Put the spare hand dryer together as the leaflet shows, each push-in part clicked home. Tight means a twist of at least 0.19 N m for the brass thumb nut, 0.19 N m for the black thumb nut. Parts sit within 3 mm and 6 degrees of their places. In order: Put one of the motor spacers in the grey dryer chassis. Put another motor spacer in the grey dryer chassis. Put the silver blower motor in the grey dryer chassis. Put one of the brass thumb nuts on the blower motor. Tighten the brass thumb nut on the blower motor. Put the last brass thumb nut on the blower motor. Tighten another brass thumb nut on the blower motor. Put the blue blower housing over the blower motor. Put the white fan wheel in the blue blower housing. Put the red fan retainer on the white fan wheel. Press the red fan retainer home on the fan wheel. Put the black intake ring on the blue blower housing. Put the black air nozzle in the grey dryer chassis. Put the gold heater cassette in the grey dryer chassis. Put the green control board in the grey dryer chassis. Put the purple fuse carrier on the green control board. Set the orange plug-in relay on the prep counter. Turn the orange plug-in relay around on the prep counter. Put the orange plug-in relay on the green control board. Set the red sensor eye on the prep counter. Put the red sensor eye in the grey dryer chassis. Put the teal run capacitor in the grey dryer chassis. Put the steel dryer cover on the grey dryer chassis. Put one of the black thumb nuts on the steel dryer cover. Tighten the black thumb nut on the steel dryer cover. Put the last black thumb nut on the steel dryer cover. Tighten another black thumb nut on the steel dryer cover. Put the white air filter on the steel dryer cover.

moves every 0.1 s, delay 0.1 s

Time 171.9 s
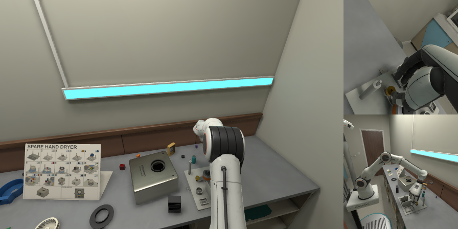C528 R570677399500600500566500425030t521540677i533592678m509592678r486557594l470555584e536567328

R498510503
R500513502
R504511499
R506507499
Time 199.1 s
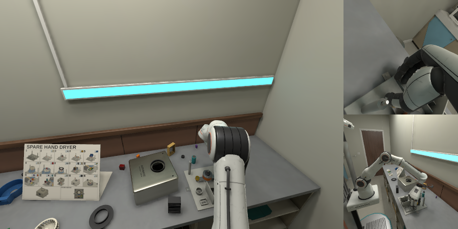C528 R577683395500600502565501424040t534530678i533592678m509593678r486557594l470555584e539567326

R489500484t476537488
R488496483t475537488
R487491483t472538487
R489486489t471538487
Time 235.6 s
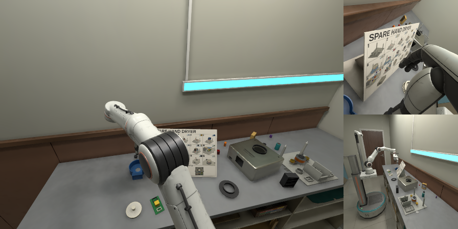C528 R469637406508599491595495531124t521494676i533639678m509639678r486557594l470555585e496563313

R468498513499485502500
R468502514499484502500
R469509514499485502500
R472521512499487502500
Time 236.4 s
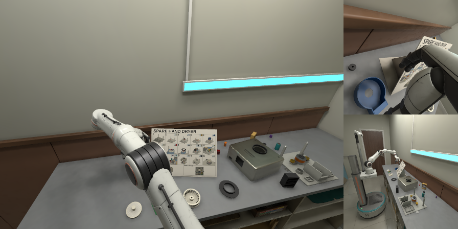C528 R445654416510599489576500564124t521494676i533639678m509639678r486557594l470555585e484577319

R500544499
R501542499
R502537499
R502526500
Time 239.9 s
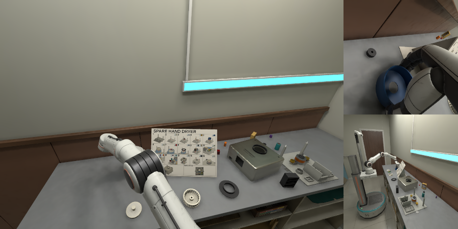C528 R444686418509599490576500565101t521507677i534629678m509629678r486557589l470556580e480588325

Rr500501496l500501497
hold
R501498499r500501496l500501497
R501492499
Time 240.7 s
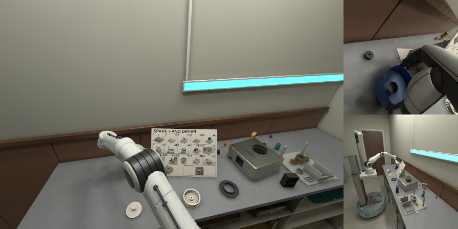C528 R444677418509599490576500565101t522507677i534629678m509629678r486559580l469559572e482583323

R503447491r500502499
R504446490499500500500
R506446489
R514449488
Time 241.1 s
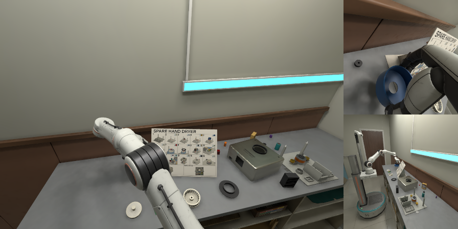C528 R445657415508599490576500565101t522507677i534629678m509629678r486561579l469559572e484576319

R525455487
R538467486
R547477486
R552489487
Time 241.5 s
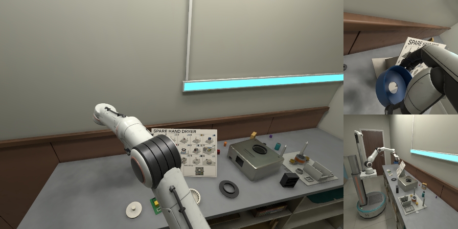C528 R455638410508599490576500565101t522507677i534629678m509629678r486561579l469559572e493563311

R554496488
R555499488500499499500
R555499488
R554499487
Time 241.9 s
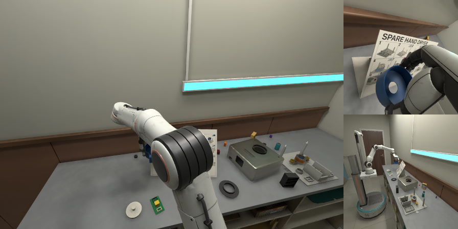C528 R478636405508599490576500565101t522507677i534629678m509629678r486561579l469559572e507551301

R554499488
R553498488
R553499488
R554499488
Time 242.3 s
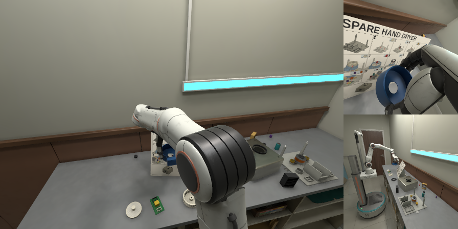C528 R504636399508599490575500566101t522507677i534629678m509629678r486561579l469559572e520543288

R554499488500500499500
R551499488
R546502489
R530509493500500499500
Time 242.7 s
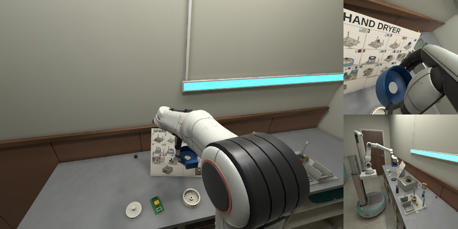C528 R524636395508599490575501566101t522507677i534629678m509629678r486561579l469559572e526541281

R513514497
R502510500
R500503500t503533497
hold
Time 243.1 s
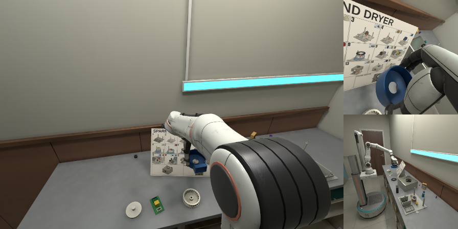C528 R532641393508599490575501566101t522507677i534629678m509629678r486561579l469559572e527541279

R500499499
hold
hold
B500499500
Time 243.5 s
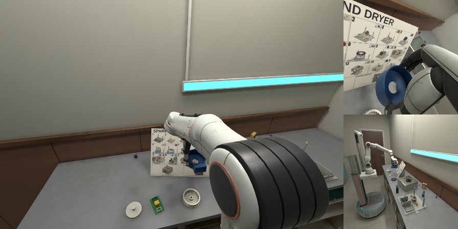C528 R532641393509599490575500566101t523507677i534629678m509629678r486561579l469559572e527541279

B500495500
B500488500
B499482500
B499477500
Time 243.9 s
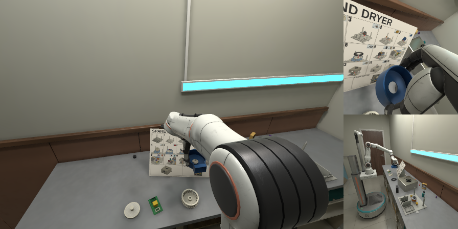C528 R533641393509599490575500566101t523507676i534629678m509629678r486561579l469559572e527541279

B499472500
B499466500
B499460500
B498456500
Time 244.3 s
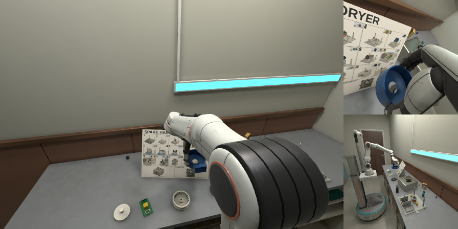C528 R532641393509599490575500566101t523507676i534629678m509629678r486561579l469559572e525541279

B498451500
B498447500
Rt501533498i498483501 B498444500
B498440501
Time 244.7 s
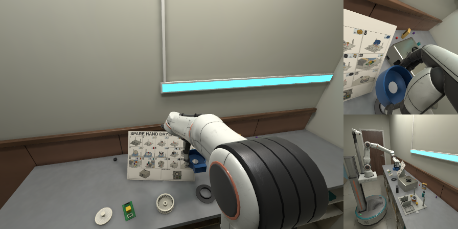C528 R532641393509599490575500566101t523507677i534629678m509629678r486561579l469559572e524541279

B498437501
B498434500
B498431500
B498429500
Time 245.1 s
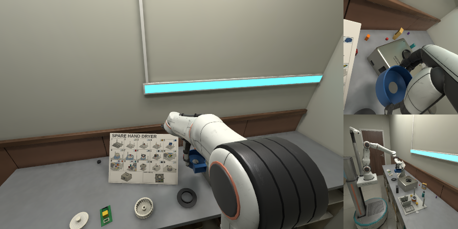C528 R532641393509599490575500566101t523507677i533629678m509629678r486561579l469559572e524541279

B498428500
B497428500
B497427500
B498429500
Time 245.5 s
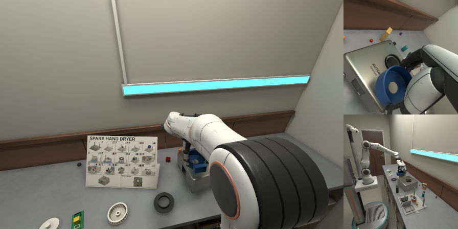C528 R532641393509599490575500566101t523507677i533629678m509629678r486561579l469559572e523541278

B498429500
Rt500533498 B497429500
B497431500
B498434500
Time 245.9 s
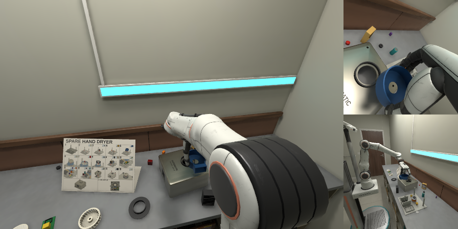C528 R532641393509599490575500566101t522507677i533629678m509629678r486561579l469559572e527541279

B498436500
B498438500
B498441500
B498446500
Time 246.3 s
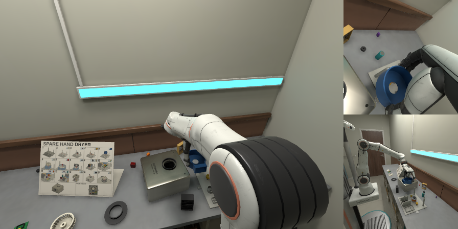C528 R532641393509599490575500566101t521507677i533629678m509629678r486561579l469559572e524541279

B499450501
B499454500
B499459500
B498464500
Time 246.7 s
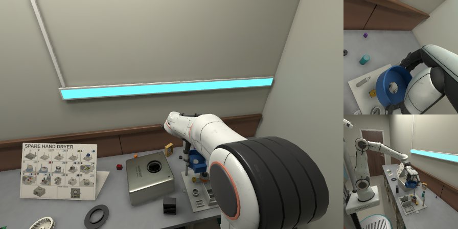C528 R532641393509599490575500566101t521507677i533629678m509629678r486561579l469559572e527541279

B499469500
B499475500
B499481500
B499487500
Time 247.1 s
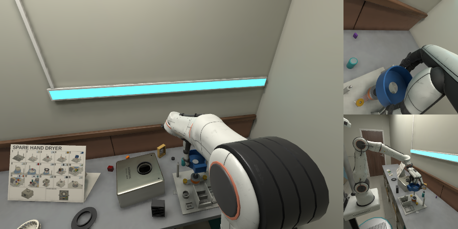C528 R532641393509599490575500566101t521507677i533629678m509629678r486561579l469559572e526541279

B500492500
hold
hold
hold
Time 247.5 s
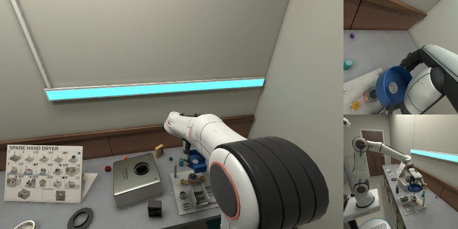C528 R532641393509599490575500566101t521507677i533629678m509629678r486561579l469559572e527541279

hold
hold
R499509501
R497521502
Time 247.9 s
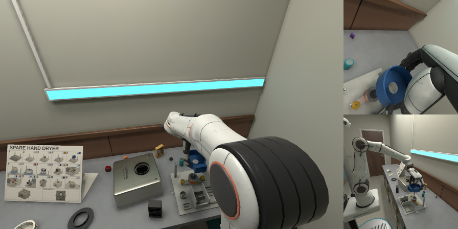C528 R532641393509599490575500566101t521507677i533629678m509629678r486561579l469559572e527541279

R498533501500501500500
R500538500
R501534499
R500523498
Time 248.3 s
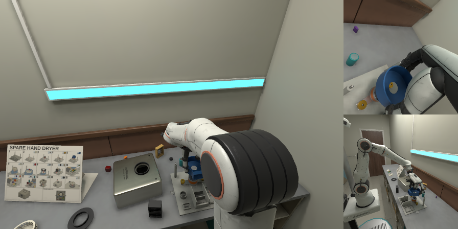C528 R532658394509599489576500565101t521507677i533629678m509629678r486561579l469559572e525543287

R500510498
hold
R501499499
hold
R501501499
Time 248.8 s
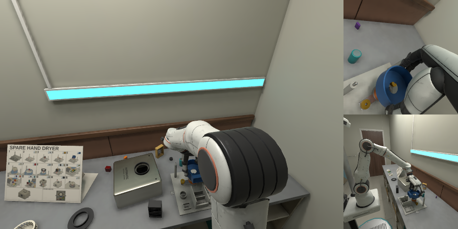C528 R531661394509599490576500565101t521507677i533629678m509629678r486561579l469559572e525543289

R501508499t503533498
R501515498500501500500
R500515498
R500511498
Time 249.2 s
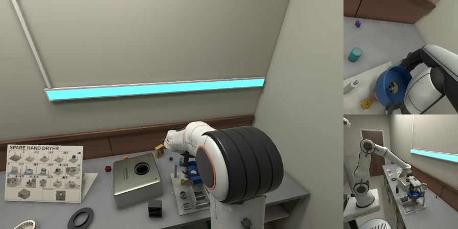C528 R532664393509599490576500565101t522507677i533629678m509629678r486561579l469559572e524544291

R501508498
R501508499
R500509500
R500510499
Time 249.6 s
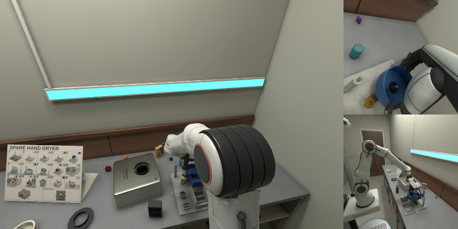C528 R532670393509599490576500564101t522506677i533629678m509629678r486561579l469559572e524545294

R500506499
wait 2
R501501499t500517500i499492500m500492499
Rt501500500i500499500m500499500
Rt500499500i500501500m500501500
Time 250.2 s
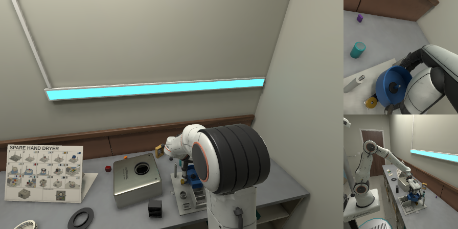C528 R532672393509599490577500564104t522504676i533630678m508629678r486561579l469559572e523545294

Rt500499500i500502500m500502500
Rt500499500i500502500m500502500
R500499499t500498500i500503500m500503500
Rt500492500i500507500m500506500r500498505l501498505
Rt499493500i500505500m500504500l500498505
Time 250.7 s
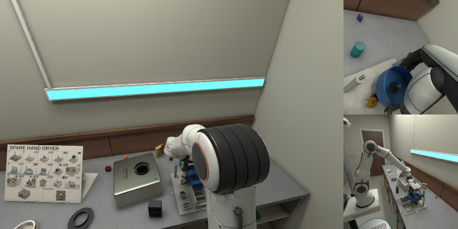C528 R532672393509599490577500564108t522503676i533632678m508632678r486561579l469559572e523545294

Rt499496500i500502500r500497509l501498508
Ri500499500r500499506l501499506
Rt500501500r500500505l500500504
Rr500500503l500500502
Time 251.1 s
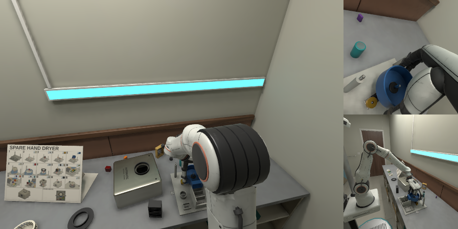C528 R531672393509599490576500564119t521496676i533637678m508636678r486558589l469556581e523545294

Rr500500503l500500502
hold
Rr500499502l501500502
R501497499l501499501
R501489499
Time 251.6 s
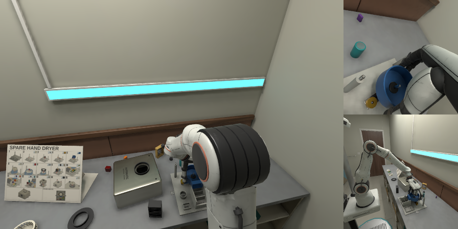C528 R532672393509599490576500564118t522497676i533636678m508636678r486557593l469556584e523545294

R501482499
R500479499
R500482500
R500490500
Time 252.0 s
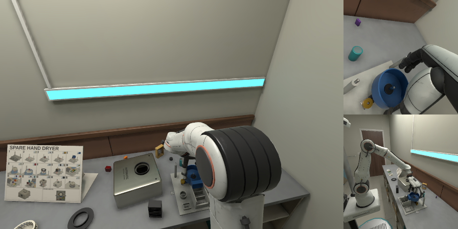C528 R531663393509599490576500564118t522497676i533636678m508636678r486557593l470555584e524543290

hold
hold
hold
R500487499t500502500m500499500
R497474498t500506500i501496500m500495500
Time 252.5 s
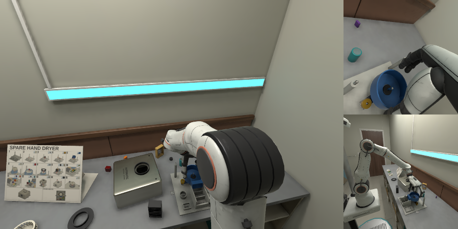C528 R531663393509599490577500564118t522497676i533636678m508636678r486557593l470555584e525543290

R486465494500498501500t500506500
R473466490500495501500i500496500m500495500
R460478486500492501500i500501500m501500500
R452493483500490502500t500509501i500497500m500496500r500500499l500500499
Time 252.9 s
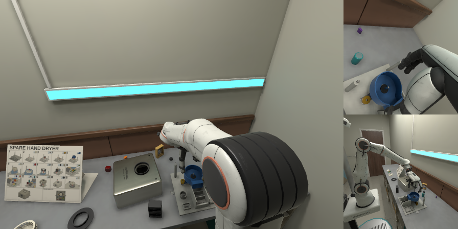C528 R525650391508599491574500567107t522503676i534632678m508631678r486557593l470555584e525541281

R449501482499490502500t500501500i500499500m500499500r500500501l501500500
R449503482499490502500t500504500m500497500r499500500
R448505482499489503500t500496500i500499500m500501500r500500501l500500501
R448505482500489503500
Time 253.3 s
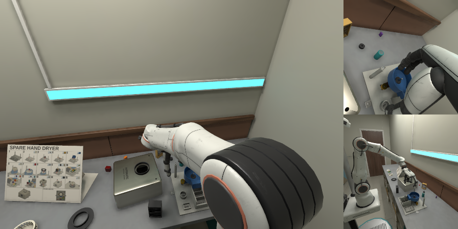C528 R500649383508599492562501579100t522507677i534631678m509628678r486557594l470555584e524540276

R449504482500490503500
R448504482499490503500i500499500
R448504482499490503500
R449504483500490503500
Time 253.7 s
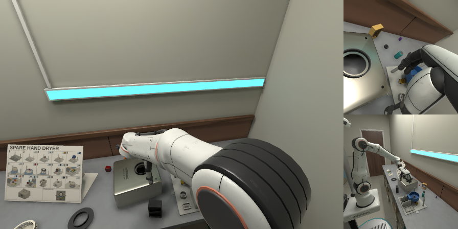C528 R477650375507600494549502587104t522504677i534629678m509629678r486557594l469555585e520541277

R448504482500489503500
R448504482500489502500
R448504482500490503500
R449505482499490503500
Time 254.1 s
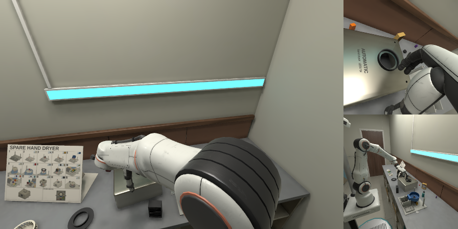C528 R454652368506600495534502594104t522504677i534629678m509629678r486557594l469555585e514542278

R449504483499490503500
R449504483500489502500
R449504482500489502500
R449504482500490503500
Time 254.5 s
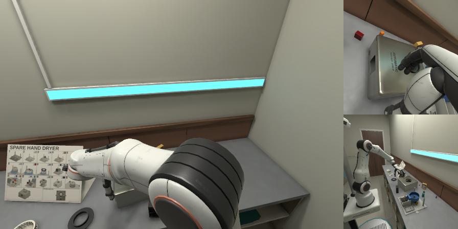C528 R432654361506600496519503598104t522504677i534629678m509629678r486557594l469555585e505545280

R449504482500490503500
R449504482500489503500
R448504482501489502500
R449504483501490502500
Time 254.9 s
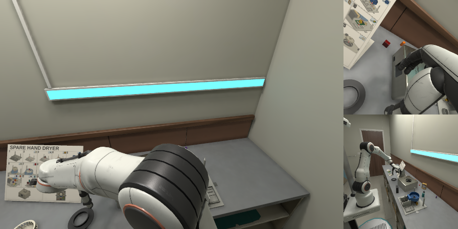C528 R409656353504600497504502600104t522504677i534629678m509629678r486557594l469555585e494549281

R449504483500490503500
R450504483500490503500
R449503482501489502500
R448503482501489502500
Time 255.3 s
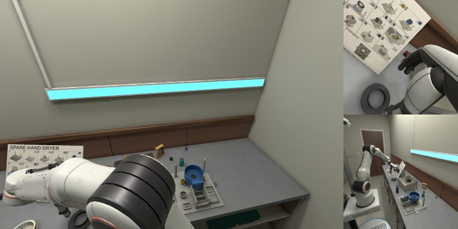C528 R389657347503600498491502600104t522504677i534629678m509629678r486557594l469555585e486554281

R448504483501490503500
R449504483501490503500
R449504482500490502500
R449504483500489502500
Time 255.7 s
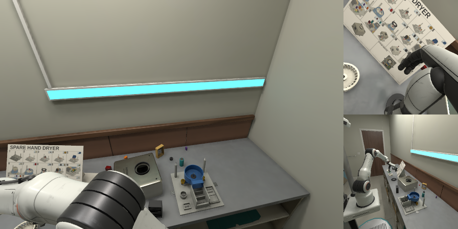C528 R366659339502600500475500597104t522504677i534629678m509629678r486557594l469555585e473563281

R450509483501489502500
R453516484501491503500
R464529487501493503500
R476537493501495502500
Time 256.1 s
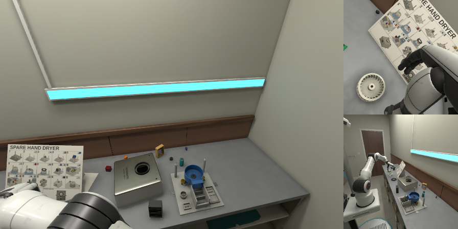C528 R344663332501600501461500592104t522504677i534629678m509629678r486557594l469555585e460577281

R489534497
R497525499500499502500
R501513500
hold
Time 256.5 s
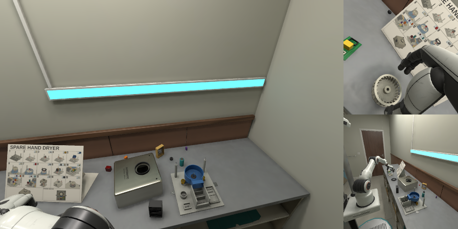C528 R337677330500600502456499590104t522504677i534629678m509629678r486557594l469555585e455587281

hold
R501499499
R500501499
R498505498
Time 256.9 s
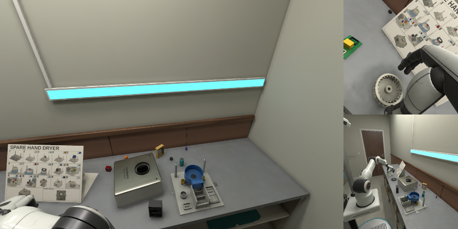C528 R337678330499600502456498590104t522504677i534629678m509629678r486557594l469555585e455586281

R495509497
R496512497
R499513499
R501509500
